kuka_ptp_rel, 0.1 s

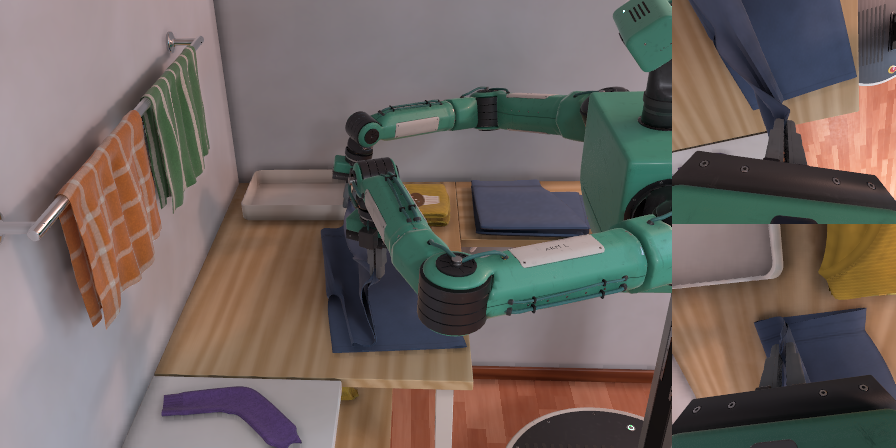R joints 65 54 -64 91 69 -84 119, 669 -368 887, 22 3 -98, -97 -9 -22, 6. L joints 93 27 -90 99 92 -91 -42, 573 63 975, 1 0 -100, -91 41 -1, 3. Torso joints 600. Base. Camera 493 1264 1807, 11 -85 -51, -99 -10 -6

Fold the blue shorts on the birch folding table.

R: PTP_REL {A1 0.70, A2 -0.91, A3 0.07, A4 -1.56, A5 0.43, A6 -0.95, A7 -0.77}
R: GRIP(7.4)
L: PTP_REL {A1 0.48, A2 -0.54, A3 0.41, A4 -2.03, A5 0.43, A6 -0.74, A7 -0.25}
L: GRIP(0.3)
